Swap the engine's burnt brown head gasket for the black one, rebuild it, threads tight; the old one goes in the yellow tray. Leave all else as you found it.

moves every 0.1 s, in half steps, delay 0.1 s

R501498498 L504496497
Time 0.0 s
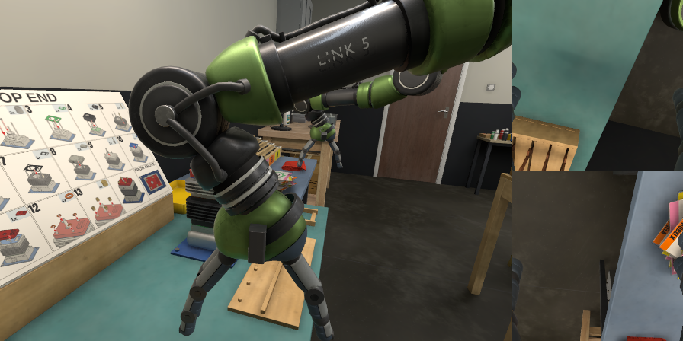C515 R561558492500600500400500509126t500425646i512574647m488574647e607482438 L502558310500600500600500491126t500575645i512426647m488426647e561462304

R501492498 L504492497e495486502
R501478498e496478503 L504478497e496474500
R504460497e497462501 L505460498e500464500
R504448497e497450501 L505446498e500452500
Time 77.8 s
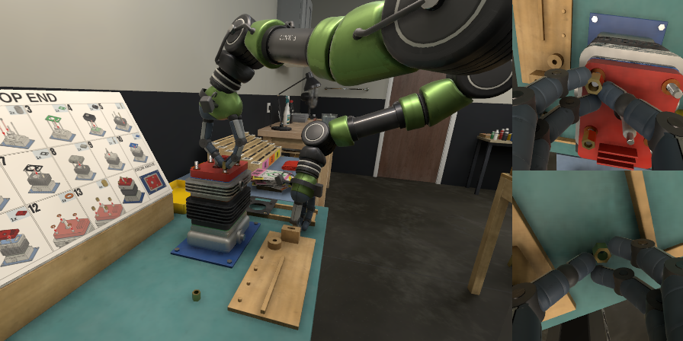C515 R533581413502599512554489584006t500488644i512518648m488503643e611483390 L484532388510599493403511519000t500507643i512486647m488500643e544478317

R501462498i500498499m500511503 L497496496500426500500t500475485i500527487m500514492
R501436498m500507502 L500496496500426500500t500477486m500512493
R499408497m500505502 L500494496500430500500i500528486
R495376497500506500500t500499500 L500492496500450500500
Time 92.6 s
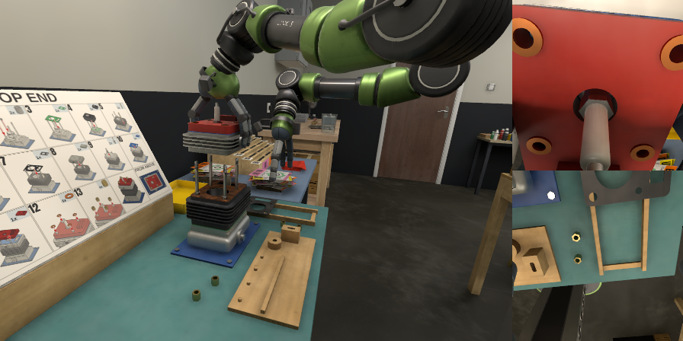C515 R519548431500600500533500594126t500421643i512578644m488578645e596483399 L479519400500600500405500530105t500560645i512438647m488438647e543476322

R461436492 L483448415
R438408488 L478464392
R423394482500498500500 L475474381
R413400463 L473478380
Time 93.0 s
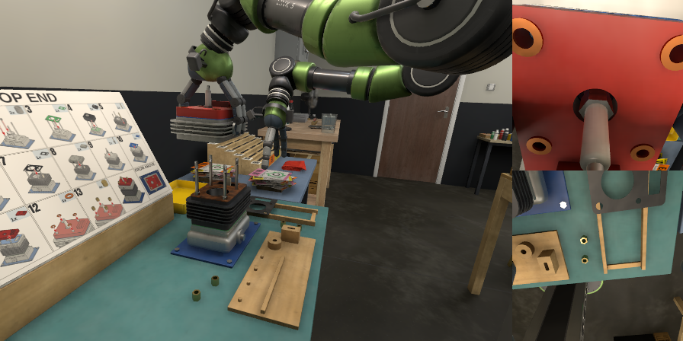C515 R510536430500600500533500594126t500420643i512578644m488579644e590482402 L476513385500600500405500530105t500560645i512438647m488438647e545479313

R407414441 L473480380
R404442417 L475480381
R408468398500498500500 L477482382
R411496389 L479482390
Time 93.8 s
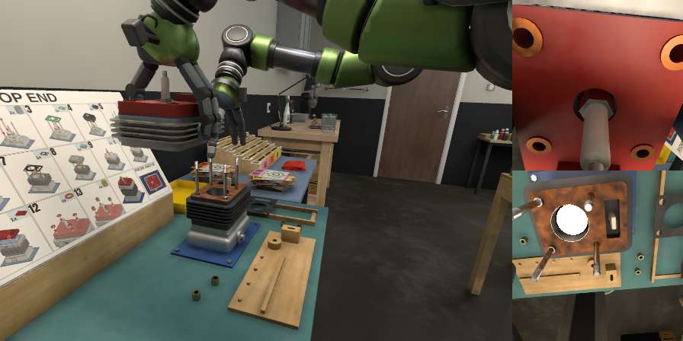C515 R482531403501600501531499595126t500420643i512578644m488579644e572478401 L467510351500600500405500531105t500560645i512438647m488438647e552483299

R493568484
R500544496
R503522499499498502500
hold
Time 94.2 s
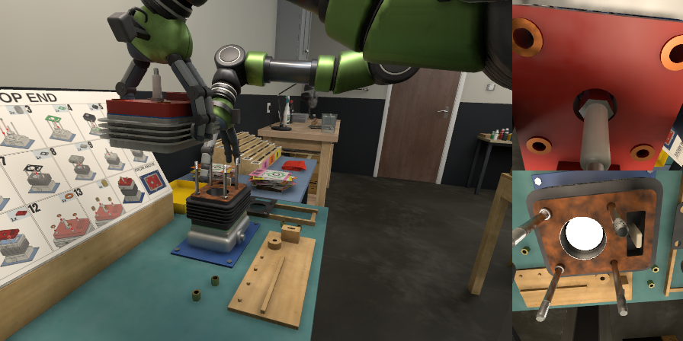C515 R480540401500600500531500595126t500420643i512578644m488579644e571478400 L467510348500600500405500530105t500560645i512438647m488438647e552483298

hold
hold
hold
hold
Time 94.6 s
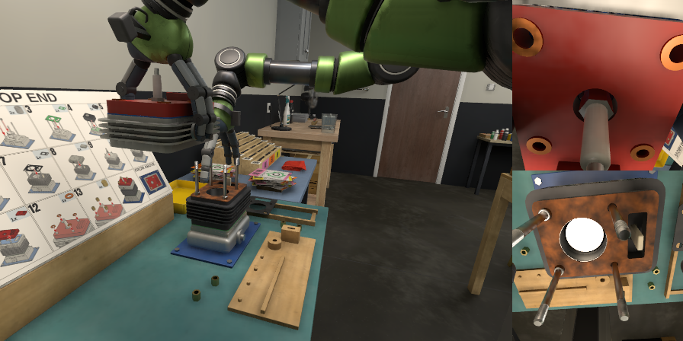C515 R480540401500600500530500595126t500420643i512578644m488579644e570477401 L467510348500600500405500530105t500560645i512438647m488438647e552483298

R504498500
R506496501 L506490501
hold
hold
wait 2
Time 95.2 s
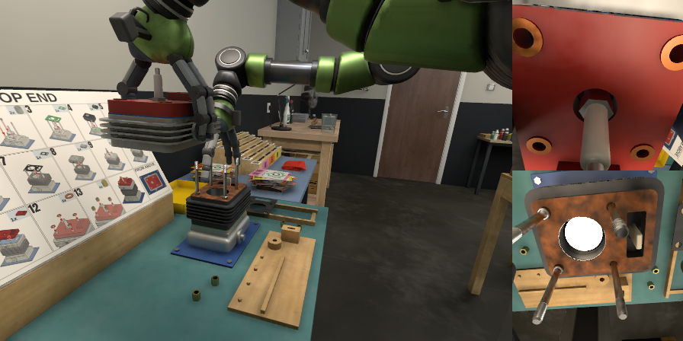C515 R481540402500600500530500595126t500420643i512578644m488579644e571478401 L467510349500600500405500530105t500560645i512438647m488438647e552483298

R503520499
R503542499503500499500
R503558499505502498500
R501558498
R503546499
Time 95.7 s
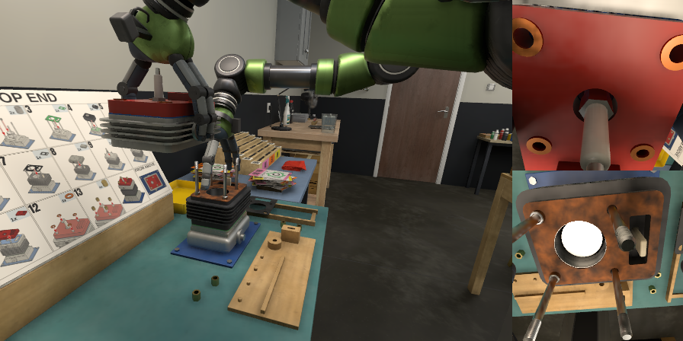C515 R481545402501600501530499595126t500420643i512578644m488579644e570477401 L467510349500600500405500530105t500560645i512438647m488438647e552483298

R503532499 L503492499501500498500
R504518500
hold
Li500542498m500542498
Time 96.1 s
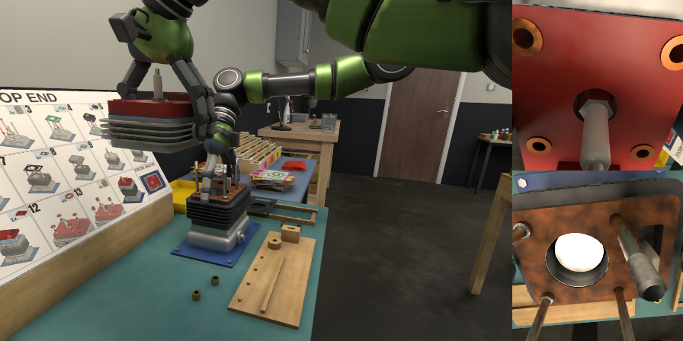C515 R480552401501600502531498595126t500420643i512578644m488579644e569477401 L467510349501600500405500530105t500560645i512438647m488438647e552483298

Rt500502501i500497502m500494502
Rt500509503i500489503m500487502
Rt500509503
Rt500504502
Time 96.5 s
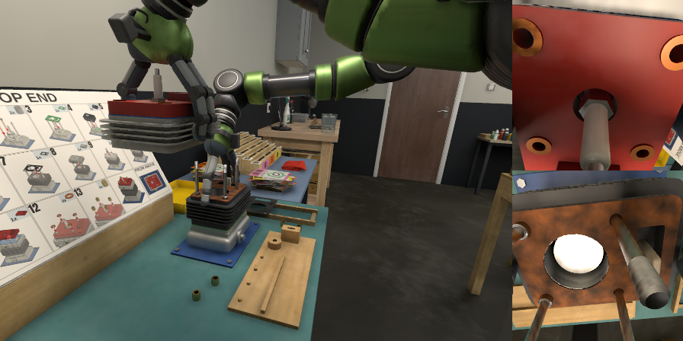C515 R480552401501600502531498595126t500424644i512572646m488570646e569477401 L467510349501600500405501530105t500560645i512438647m488438647e552483298

Rt500508503i500497501m500496502
Rt500519505i500489503m500488503
Rt500530506i500480504m500479504 L503490499
Rt500532505i500477504m500475504
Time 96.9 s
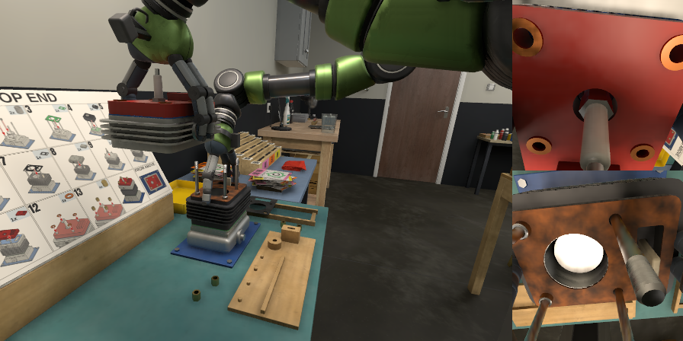C515 R480552402501600502531498595122t500429646i512568647m488568646e569477401 L467510349501600500405501530105t500560645i512438647m488438647e552483298

R503500499i500476504m500474504
R503498499
R503496499500500500500
R503492499497500501500
R504490500
R503486499
